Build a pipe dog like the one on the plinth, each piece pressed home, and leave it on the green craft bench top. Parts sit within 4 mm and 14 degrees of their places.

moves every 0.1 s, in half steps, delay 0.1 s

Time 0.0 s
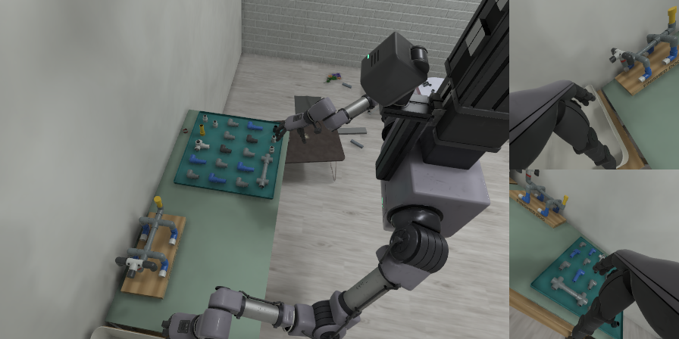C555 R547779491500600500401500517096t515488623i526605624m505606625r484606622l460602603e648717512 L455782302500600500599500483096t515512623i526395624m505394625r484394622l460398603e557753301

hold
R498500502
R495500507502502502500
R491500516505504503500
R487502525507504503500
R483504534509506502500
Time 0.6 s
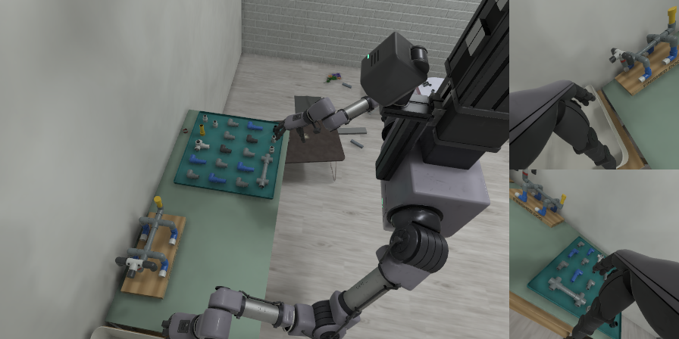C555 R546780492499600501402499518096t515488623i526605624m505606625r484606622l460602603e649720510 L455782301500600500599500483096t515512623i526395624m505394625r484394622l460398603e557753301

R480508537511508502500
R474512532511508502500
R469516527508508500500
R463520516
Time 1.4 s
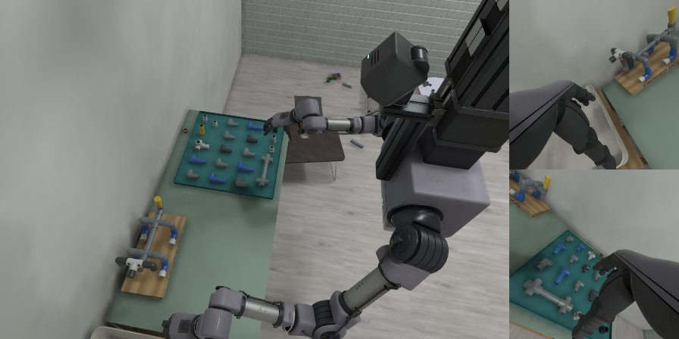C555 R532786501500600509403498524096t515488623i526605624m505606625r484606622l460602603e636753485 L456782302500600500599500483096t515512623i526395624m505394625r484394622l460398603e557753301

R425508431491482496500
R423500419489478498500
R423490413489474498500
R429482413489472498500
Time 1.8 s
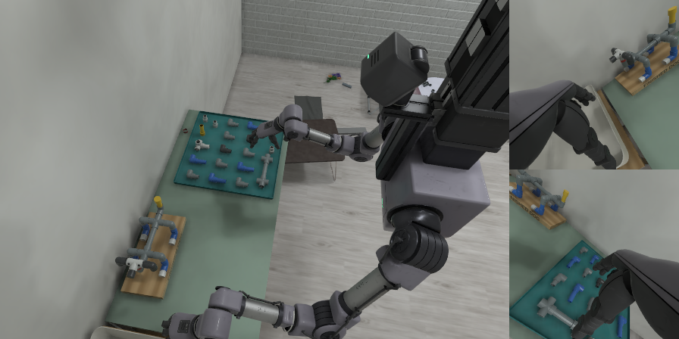C555 R516788486503600502401503511096t515488623i526605624m505606625r484606622l460602603e613765465 L455782302500600500599500483096t515512623i526395624m505394625r484394622l460398603e557753301

R439478421492474500500
R450478433494478501500
R464482449495484503500
R479488468497490503500
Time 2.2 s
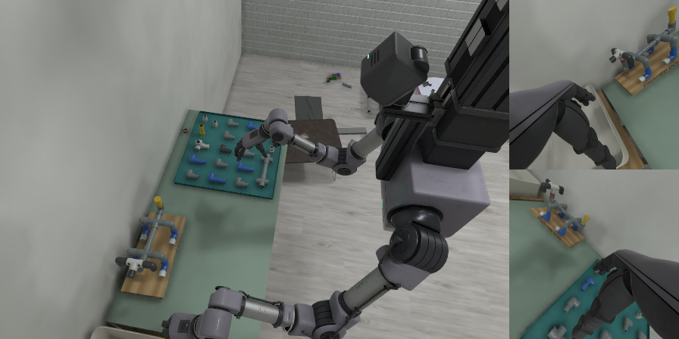C555 R503784468504600497400504492096t515488623i526605624m505606625r484606622l460602603e595765450 L455782302500600500599500483096t515512623i526395624m505394625r484394622l460398603e557753301

R493494485
hold
hold
hold
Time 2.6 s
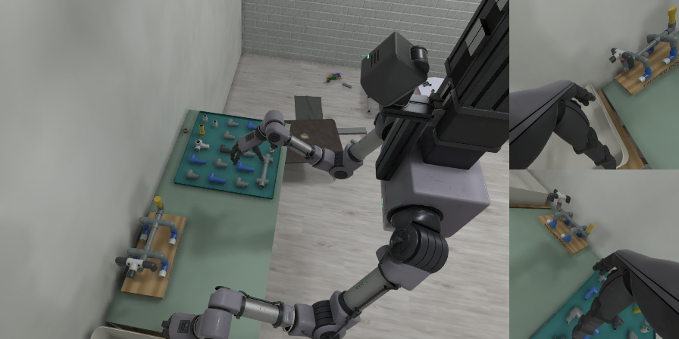C555 R500782464503600496401502487096t515488623i526605624m505606625r484606622l460602603e592765447 L455782302500600500599500483096t515512623i526395624m505394625r484394622l460398603e557753301

hold
R500502500 L500502500
R500512500e498512502 L500514500e500514500
R500530500e497530503 L500530500e500530500
R500542500e498542502 L502542500e500542500
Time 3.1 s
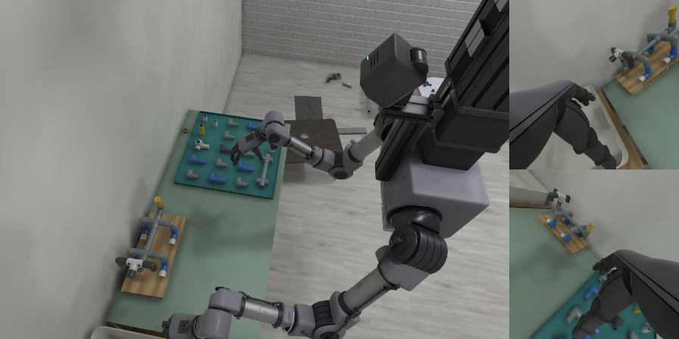C555 R500784464503600495401502487096t515488623i526605624m505606625r484606622l460602603e592766447 L455784302500600500599500483096t515512623i526395624m505394625r484394622l460398603e557754301

R500542500e498542502 L500542500e500544500
R500534500e497538503 L500534500e500538500
R500520500e498522502 L500518500e500522500
L500506500
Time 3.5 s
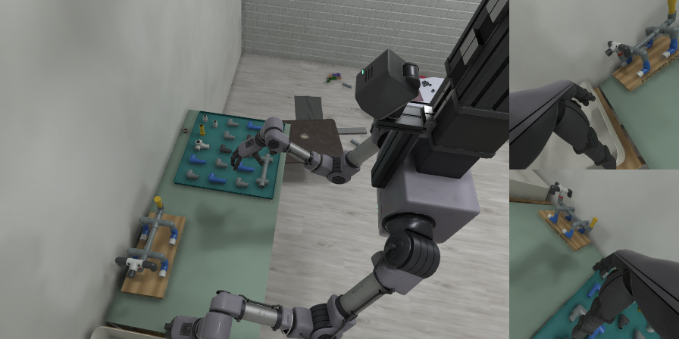C555 R500793464503600495401502487096t515488623i526605624m505606625r484606622l460602603e592776447 L456792302500600500599500483096t515512623i526395624m505394625r484394622l460398603e557764301

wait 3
R500500500
hold
Lr501511501l501502501
Lr504542494l505524507
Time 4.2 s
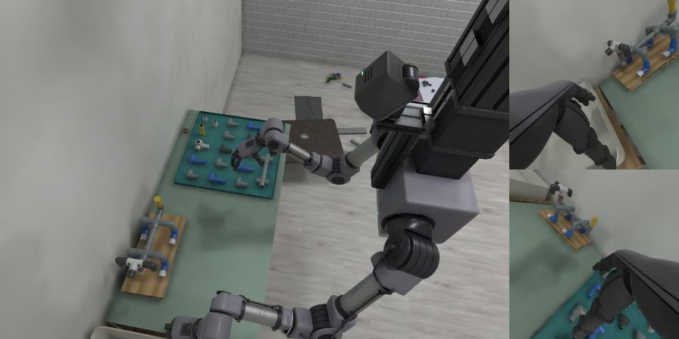C555 R500793464503600496401502487096t515488623i526605624m505606625r484606622l460602603e592776447 L455792302500600500599500483096t515512623i526395624m505394625r484394622l460398603e557764301

Lr505563467l511553495
Lr504552447l512561467
Lr501525456l508541453
Lr500505477l502512464
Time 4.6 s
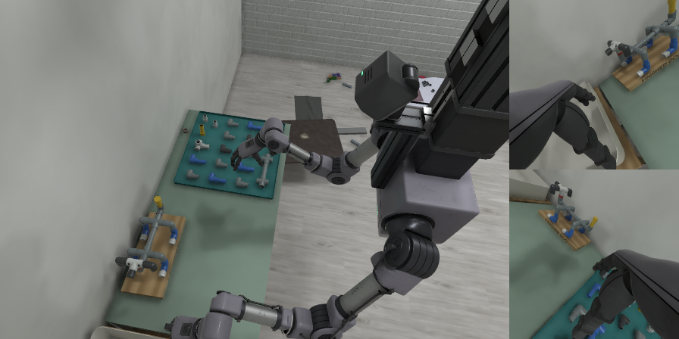C555 R500793464503600496401502487096t515488623i526605624m505606625r484606622l460602603e592776447 L456792302500600500599500483096t515512623i526395624m505394625r489456593l471450599e557764301

Lr500501493l499499484
Lr500500495l500499494
hold
Rr501490501l500498501 Ll500500498
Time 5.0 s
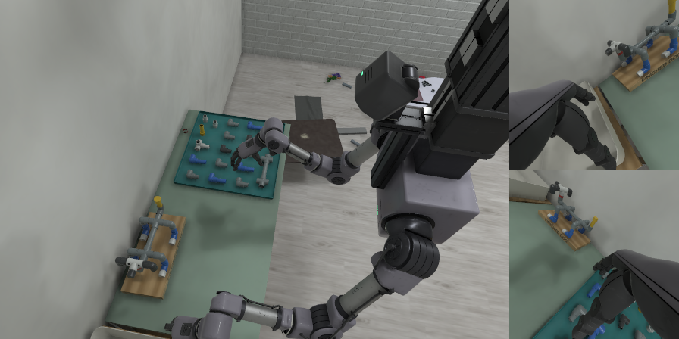C555 R500793464503600496401502487096t515488623i526605624m505606625r484606622l460602603e592776447 L456792302500600500599500483096t515512623i526395624m505394625r489461568l473462561e557764301

Rr504458494l505476507
Rr505436467l511447495
Rr504447447l512439468
Rr501475456l508459453
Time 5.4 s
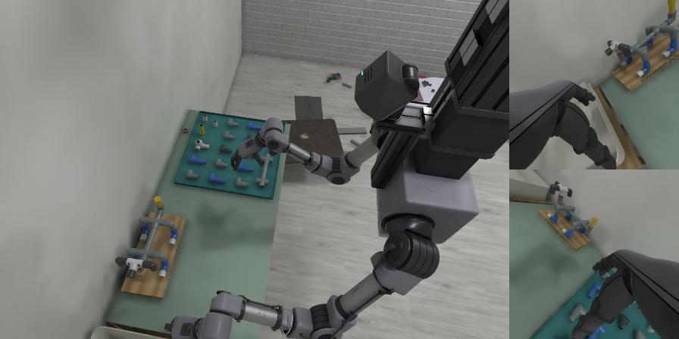C555 R500793464503600496401502487096t515488623i526605624m505606625r488565615l466577610e592776447 L455792302500600500599500483096t515512623i526395624m505394625r489460567l473462560e557764301

Rr500496477l502488464
Rr500499493l499501484
Rr500500495l500501494
Rl500500496 L505506503500502500500t500497501i500503501m500504500
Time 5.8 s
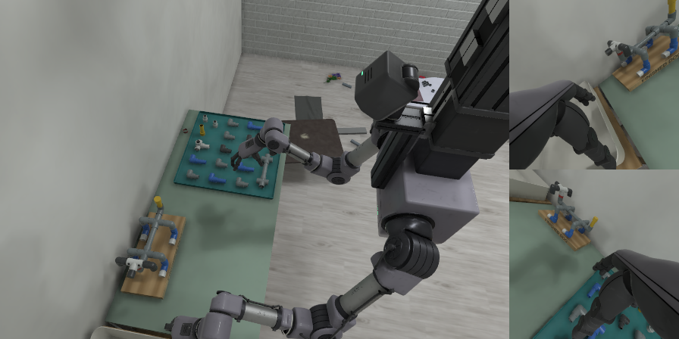C555 R500793464503600496401502487096t515488623i526605624m505606625r489539569l473538563e592776447 L455792302500600500599500483096t515512623i526395624m505394625r489460567l473462560e557764301

L512514510498506498500t500493501i499507501m500507500
L529528520497516495500t500490501i499510501m500510500
L546544533496524493500t500489501i499511500m500511500
L567558543494532493500t500489500i499510500m500511500
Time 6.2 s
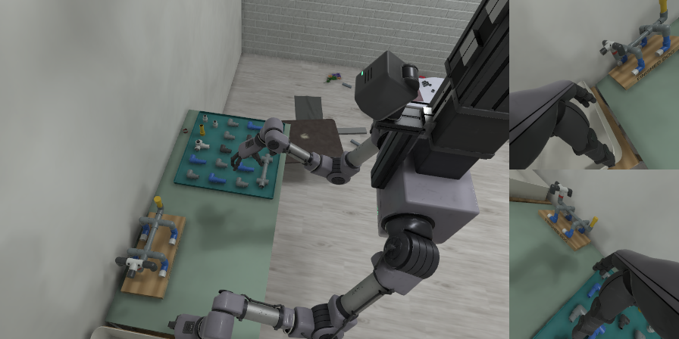C555 R500793464503600496401502487096t515488623i526605624m505606625r489540567l473538560e592776447 L460797305502600498597497475086t515504624i525404626m505402625r489460567l473462560e562767302

L583566549494538491500t500489500i499510500m500511500
L594568553496542491500t500489500i499510500m500511500
L598566552496544491500t500492500i500504500m500505500r500500499l500500499
L602562553498546492500t501471496i499514499m500514498r500500497l500500498
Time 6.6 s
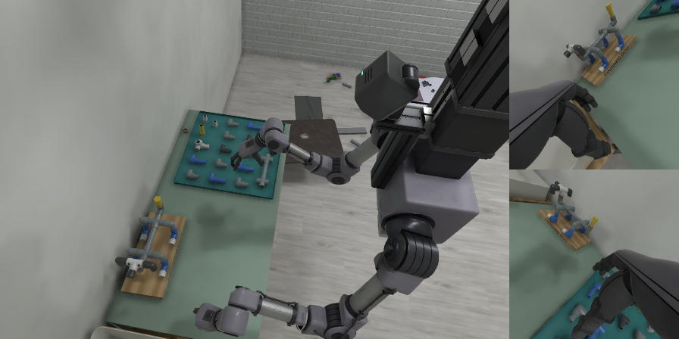C555 R500793464503600496401502487096t515488623i526605624m505606625r489540567l473538560e592776447 L478811315507599493585490449060t515491625i524416626m505416625r489460567l473462560e576773304

L603554551501544494500t500500499i500501500m500501500r500500499l500501500
L609550549501544496500t500493499i500505499m500505499l500500501
L611544549503546495500t499513501i500495500m500495501r500500502l500500501
L615538548505546497500t500507501r500500501
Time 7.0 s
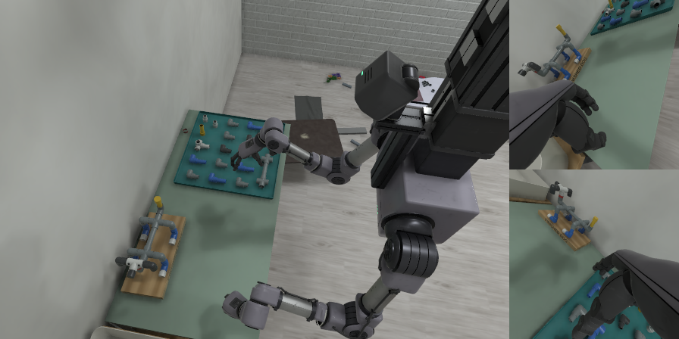C555 R500793464503600495401502487096t515488623i526605624m505606625r489540567l473538560e592776447 L501822326507599489563487423045t515481624i523422625m505421625r489460565l473463560e593778307

L615530546508544498500
L621526545508544500500
L618518543511544502500t500501500
L609510539511540502500
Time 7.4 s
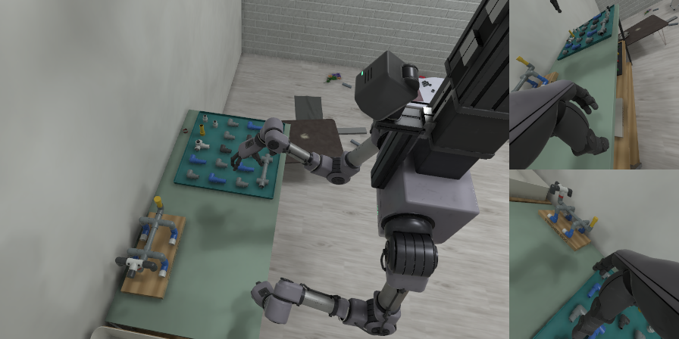C555 R500793464503600495401502487096t515488623i526605624m505606625r489540567l473538560e592776447 L523828335504600492538491408054t515488625i524418625m505418625r489460566l473463560e608778310

L598504534511536502500
L571502525509526502500
L549500516507518503500
L525498509504508501500
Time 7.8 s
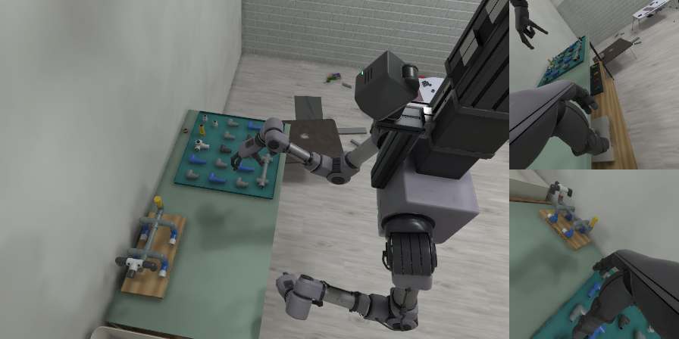C555 R500793464503600496401502487096t515488623i526605624m505606625r489540567l473538560e592776447 L544829343500600498513498401055t515488624i524418625m505418625r489460566l473463560e623776313

hold
hold
hold
hold
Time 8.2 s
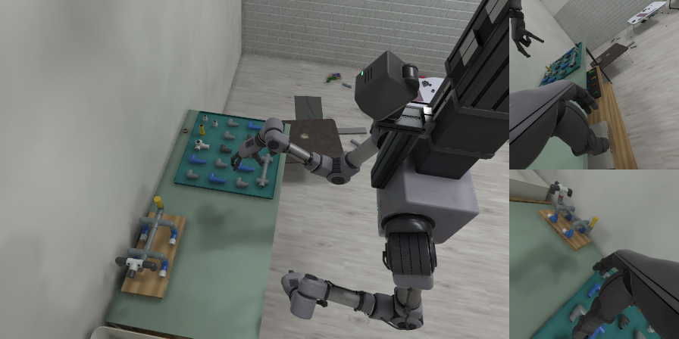C555 R500793464503600496401502487096t515488623i526605624m505606625r489540567l473538560e592776447 L547829344500600500509500400055t515488624i524418625m505418625r489460566l473463560e626775313

B500498500
B501494501
B502489502
B503483504
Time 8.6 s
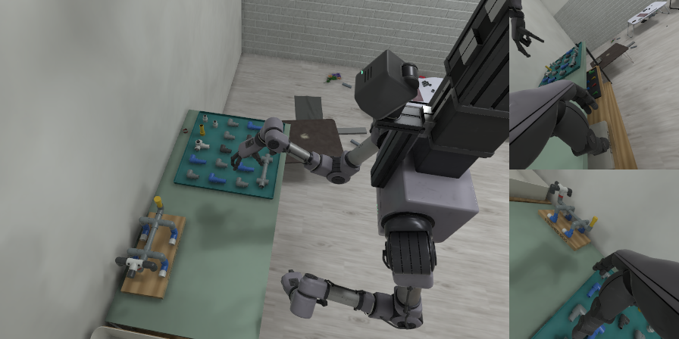C555 R500793465503600495401502487096t515488623i526605624m505606625r489540567l473538560e592776448 L547829345500600500510500400055t515488624i524418625m505418625r489460566l473463560e626775314

B504477505
B506472505
B507466506
B507461507
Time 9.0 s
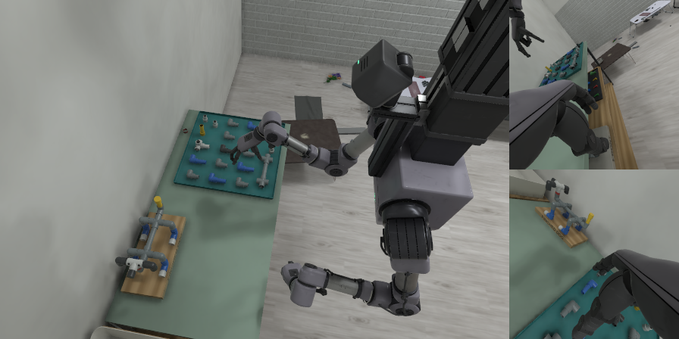C555 R498793474503600496401502486096t515488623i526605624m505606625r489540567l473538560e591776457 L547829355500600500511500401055t515488624i524418625m505418625r489460566l473463560e626775323

B508457508
B509453509
B510449510
B511444511
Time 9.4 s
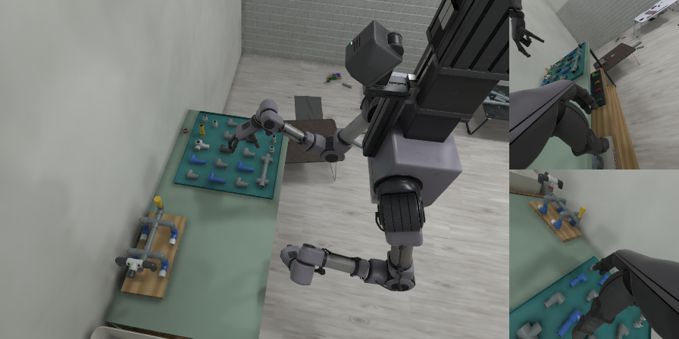C555 R495793493503600496402502483096t515488623i526605624m505606625r489540567l473538560e588776480 L547829376500600500514500401055t515488624i524418625m505418625r489460566l473463560e627775348

B511441512
B512437512
B513434513
B513432513
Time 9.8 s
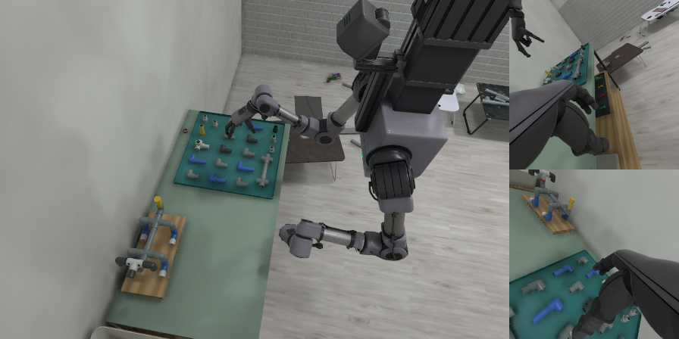C555 R491793513503600496402502480096t515488623i526605624m505606625r489540567l473538560e585776500 L547829397500600500517500401055t515488624i524418625m505418625r489460566l473463560e628775368

B513431513
B514429514
B515426515
B515426514
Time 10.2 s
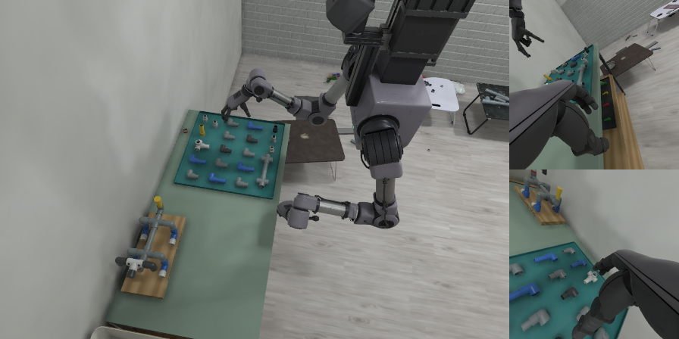C555 R485793538503600496403502476096t515488623i526605624m505606625r489540567l473538560e579776528 L546829425500600500521500402055t515488624i524418625m505418625r489460566l473463560e628775399

B514427514
B514427514
B514428514
B514430513
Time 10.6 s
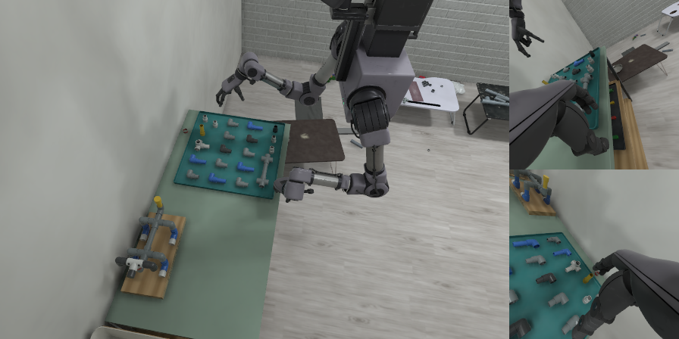C555 R477793565503600496404502472096t515488623i526605624m505606625r489540567l473538560e572776559 L543829455500600500525500403055t515488624i524418625m505418625r489460566l473463560e626775432

B513430514
B513434513
B512436512
B512438512
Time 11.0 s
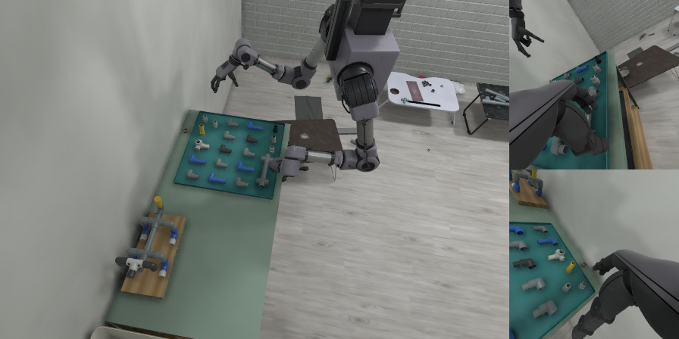C555 R468793592504600496406502467096t515488623i526605624m505606625r489540567l473538560e562776594 L538829485500600500530500405055t515488624i524418625m505418625r489460566l473463560e622775470

B511441511
B510446510
B510450510
B509453510
